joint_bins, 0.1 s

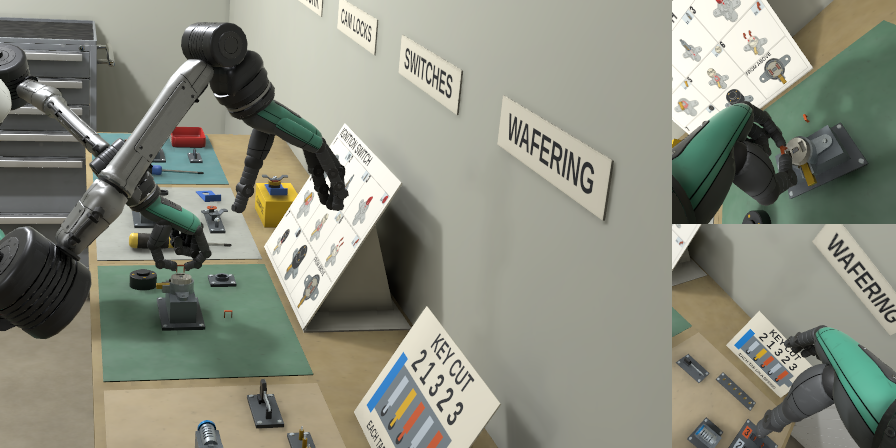R joints 150 76 -88 89 -87 102 -166, 456 -434 360, 0 0 -100, 100 0 0, 96, tips 15 -12 123, 21 106 124, 4 106 125, -13 107 122, -28 104 102. L joints 136 44 -119 125 67 -59 78, 501 75 74, 4 0 -100, -98 20 -4, 3, tips 18 -34 106, 18 -58 108, 6 -44 65, -10 -42 57, -22 -41 52. Torso joints 175. Base. Camera -86 -1634 762, 43 85 -31, 90 -44 7

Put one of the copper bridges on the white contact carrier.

128 128 128 128 128 128 128 255 128 128 128 128 128 128 128 128 128 128 128 128 128 128 128 127 129 128 128 127 129 128 1 128 128 128 128 128 128 128 128 128 128 128 128 128 128 128 128 128 128 128
